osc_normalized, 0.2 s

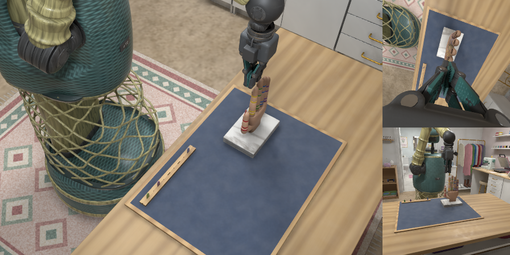R 693 -138 287, 0 -2 -100, 98 -17 0, 1. Camera 912 -982 1168, -26 56 -79, 90 43 1

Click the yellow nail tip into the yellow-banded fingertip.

[0.001, 0.002, -0.018, 0.000, 0.000, 0.000, 1.00]
